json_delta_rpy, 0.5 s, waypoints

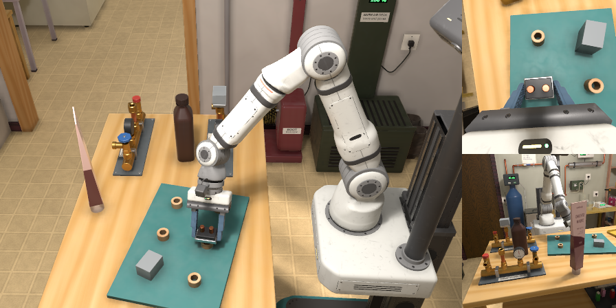R 478 146 56, 5 46 -88, 99 -12 0, 58. Base. Camera 371 989 1035, 4 -77 -64, -100 -6 0

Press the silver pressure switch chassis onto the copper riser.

{"arm": {"position": {"x": 0.5, "y": -1.0, "z": 13.9}, "grip": 0.44}, "base": {"forward": 0.1, "left": 0.0, "turn_left": 0.0}}
